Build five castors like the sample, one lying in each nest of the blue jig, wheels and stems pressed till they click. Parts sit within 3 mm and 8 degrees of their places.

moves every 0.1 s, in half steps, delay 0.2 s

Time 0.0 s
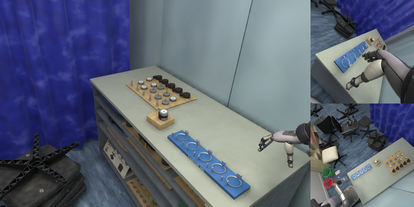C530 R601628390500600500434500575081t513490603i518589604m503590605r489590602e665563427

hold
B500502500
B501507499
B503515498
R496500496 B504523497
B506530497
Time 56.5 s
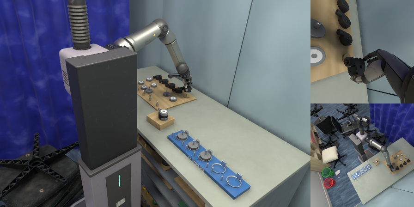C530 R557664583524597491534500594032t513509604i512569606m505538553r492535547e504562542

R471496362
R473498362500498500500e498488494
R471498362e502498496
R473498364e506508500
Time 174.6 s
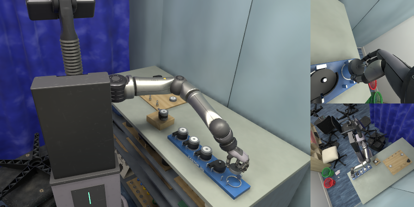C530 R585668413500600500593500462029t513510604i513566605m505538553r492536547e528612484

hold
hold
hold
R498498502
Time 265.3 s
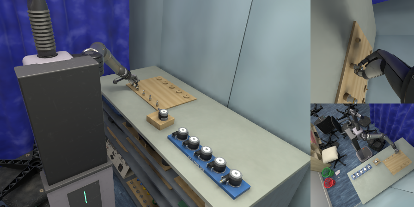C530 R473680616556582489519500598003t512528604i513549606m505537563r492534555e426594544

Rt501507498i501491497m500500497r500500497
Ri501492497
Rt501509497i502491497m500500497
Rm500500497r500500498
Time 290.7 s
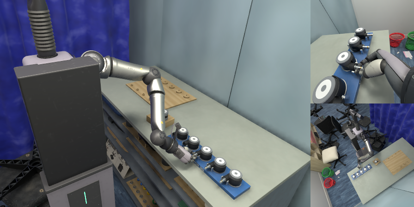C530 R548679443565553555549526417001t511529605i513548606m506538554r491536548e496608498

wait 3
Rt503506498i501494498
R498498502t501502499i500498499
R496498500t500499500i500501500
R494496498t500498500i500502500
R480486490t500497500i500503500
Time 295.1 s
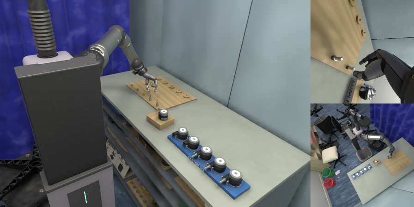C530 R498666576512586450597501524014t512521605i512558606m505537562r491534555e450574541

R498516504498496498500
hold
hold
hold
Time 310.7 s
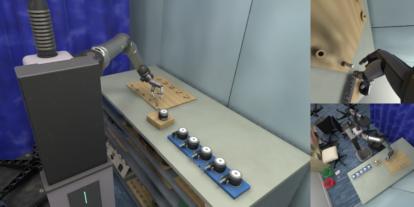C530 R508672564504582443600500506013t512521604i513557605m506536562r491534555e458581540

R500516496
R500530498
R500536498
R500536498t500505499i500496499
R500528498t500502500i500498500
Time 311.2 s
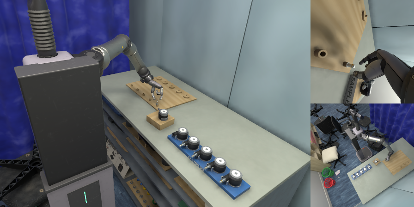C530 R508674563504582443600500506013t512521604i513557605m506536562r491534555e458583540

R500516498t500504499i500496499
Rt501506499i501495499m500500498r500500498
Rt500501500i500499500m500501500r500501500
Rt500503500i500497500m500500499r500500499
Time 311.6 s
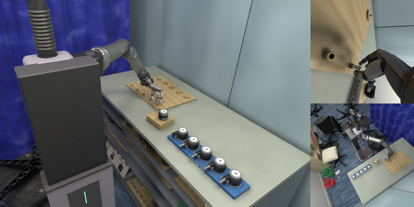C530 R508680564504582443600500506009t513524604i513555605m506536562r491534555e458588540

Rt500501501i500499501m500500502r500500501
Rt500502501i500498501
Rt500503501i500497501
Rt500504500i500496500
Rt500505500i501494500
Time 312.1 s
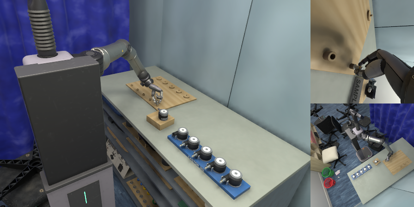C530 R508680564504582443600500506004t513527604i513552605m506536562r491534555e458588540

Rt500502499i501497499
Rt500506498i501493498m500500499r500500499
Rt501509497i501492497m500500497r500500497
hold
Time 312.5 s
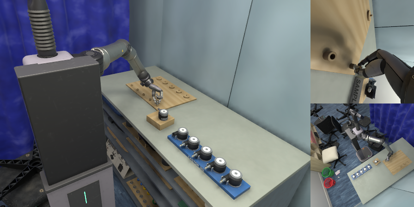C530 R508680564504582443600500506001t513529605i513549606m506536563r491534555e458588540

Rm500500497
Rm500500497r500500498
Rr500500498
hold
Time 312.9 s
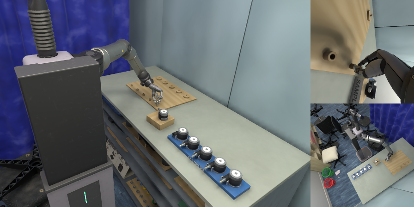C530 R508680563504582443600500506000t513530605i513549606m506536559r491534552e458588540

Rm500500497r500501498
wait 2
R500498498
Rm500501499r500501499
hold
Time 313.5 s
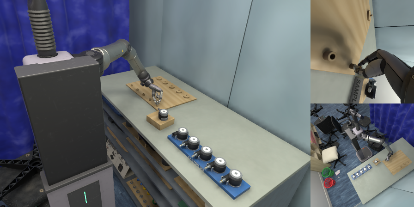C530 R508680563504582443600500506000t513530605i513549606m506537555r491535549e458588540

hold
R500480496
R502458496502502500500
R510432492512508500500e524428488
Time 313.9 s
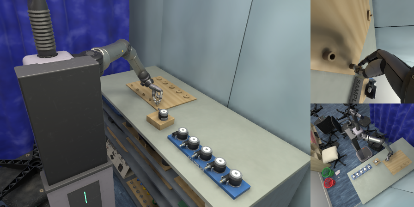C530 R508680563504582443600500506001t513530605i513549606m506537555r491536548e458588540

R526418486524514500500e534406476
R558420472532520500500e548408464
R588432458534524500500e552426458
R612448448534524498500e560452456
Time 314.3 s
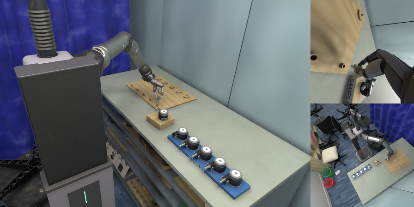C530 R511670563501586449600499502001t513530605i513549606m506538554r491536548e460579539

R624464444532522498500
R626476440532522496500
R628486436532522494500
R626492432532522492500
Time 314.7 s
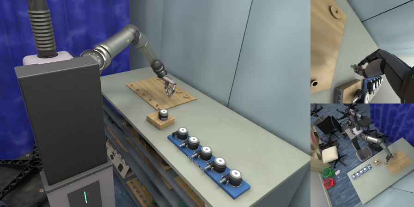C530 R529662556496594467599500488001t513530605i513549606m506538554r491536548e469568532

R624494428534524490500
R616496424536524490500
R606498418536526488500
R588498414536526486500
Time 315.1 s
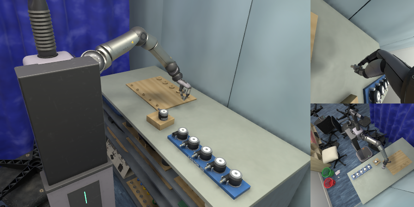C530 R549661546496599486597500475001t513530605i513549606m506538554r491536548e478569525

R570496410536526484500
R548496406536526482500
R526496404536528480500
R502498400536528480500
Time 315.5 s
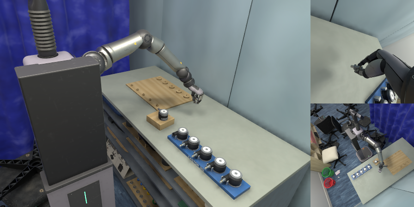C530 R564661533502600506592501462001t513530605i513549606m506538554r491536548e485571519

R480498398536528478500
R454498396534528478500
R434500394532528476500
R416500396532526476500
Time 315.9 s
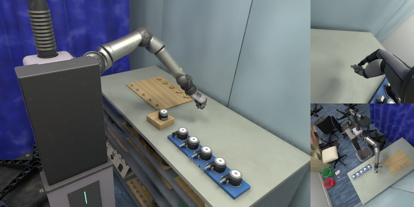C530 R565661517515595525585500448001t513530605i513549606m506538554r491536548e485568518

R402500396530526476500
R394500400526524476500
R388502404524524476500
R384508408522522476500
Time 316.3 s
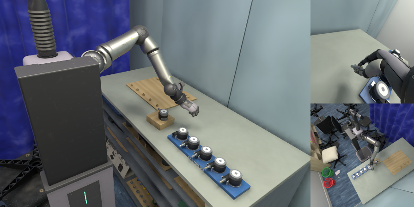C530 R553661501532586539576500435001t513530605i513549606m506538554r491536548e481567522

R382516412522522476500
R384530416522522476500
R390546424522522474500
R410562440522522472500
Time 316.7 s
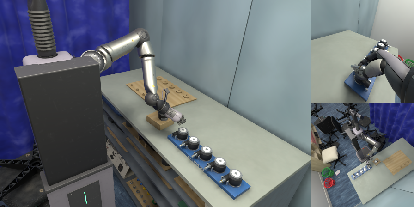C530 R535663486548576544567500426001t513530605i513549606m506538554r491536548e482570522

R432572456520522470500
R458568474516518476500
R476556486510514484500
R488534496506508492500
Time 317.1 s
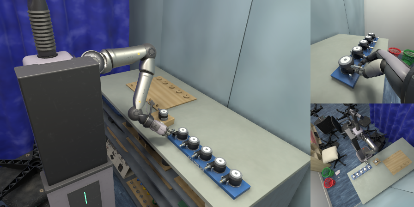C530 R522673476565562545558500418001t513530605i513549606m506538554r491536548e490585515

hold
hold
R498500500
hold
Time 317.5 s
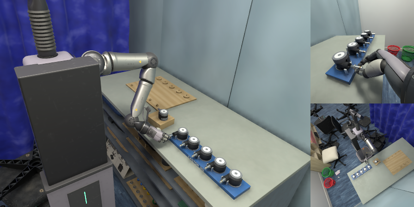C530 R520678475570556544554500416001t513530605i513549606m506538554r491536548e493595511

hold
R502498502500502500500
R504498504500504500500
R508498510500506500500
R512498512
R514498514498504502500
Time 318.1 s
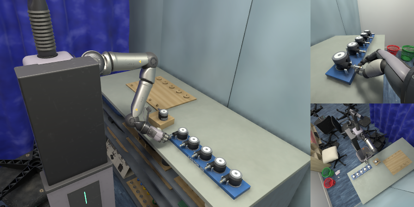C530 R521678475570557543552500415001t513530605i513549606m506538554r491536548e493594511

R516496514t502508498
R518498514
R516498514500500500500
R514498510
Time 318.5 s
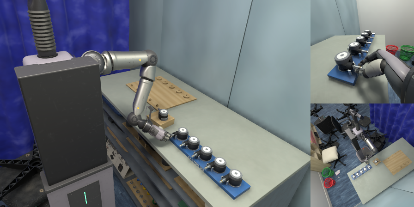C530 R523678477571557541551500414001t513530605i513549606m506538554r491536548e492592512

R510498508
hold
hold
hold
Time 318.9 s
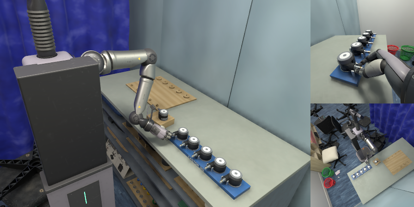C530 R525678479570558541551500414001t512530605i513548606m506538554r491536548e492591513

R502500500
R496498496
R494498494
R494498494
hold
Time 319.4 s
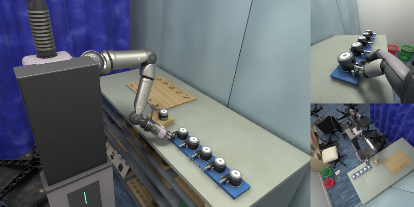C530 R525678479570558541551500414001t512530605i513548606m506538554r491536548e492591513

Rt503506498i501495498
R496498498i500496499m500500501r500499501
Rm500499502
Rr500499502
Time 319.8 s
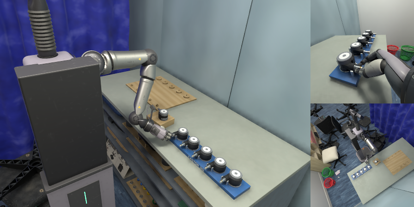C530 R524678478571557542551500414001t513530605i513549606m506538554r491536548e492591513

Rt501505499
Rt500502499i500497499
R500500500t499500500i500500499m500501499r500500499
R498500500t500499500i500502500
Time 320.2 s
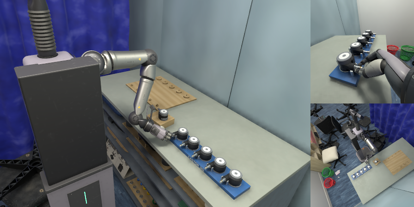C530 R524678478571557542551500414000t514530605i513549606m506537556r491535550e492591513

R496498500t501497500i500503500
R490494494t501496500i500504500
R480486488t500494500i499507500m500500501r500500501
R474468484i499505500m500500502r500499504
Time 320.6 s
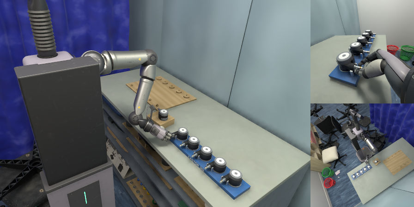C530 R524678478571557541551500414004t514528605i513551606m506538555r491535549e492591513

R470444482t499497500m500498504r500499505
R472422482t499494500i500505500
R476410486t499488500i500512500m499500504r500500503
R482416490
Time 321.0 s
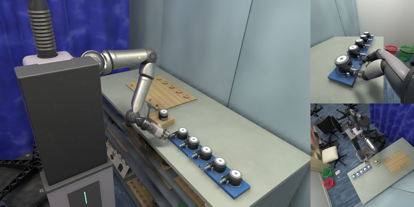C530 R520673475570558542551500414011t513523605i512557606m506536558r491534553e491589514

R488432494m499501503e480452518
R492454496m500500502e488466508
R494474498
hold
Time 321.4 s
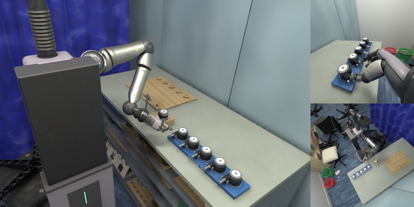C530 R518660474570558542551500414028t512512605i512568606m505537562r491534555e488580518

hold
hold
hold
hold
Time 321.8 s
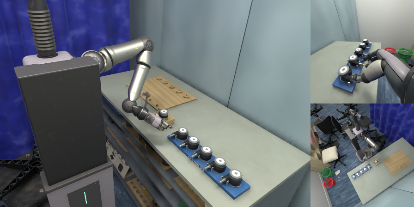C530 R518658473570557542551500414029t512511605i512568606m505537563r491534555e487578519

R498500500
hold
hold
hold
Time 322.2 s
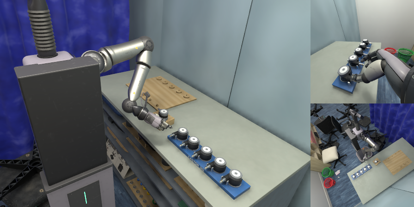C530 R518658473571557542551500414029t512511605i512568606m505537563r491534555e487578519

hold
hold
hold
hold
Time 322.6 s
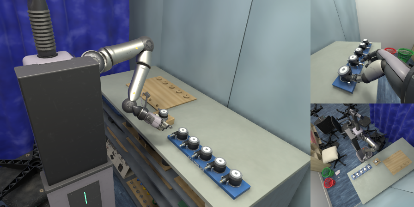C530 R518658473571557542551500414029t512511605i512568606m505537563r491534555e487578519

done
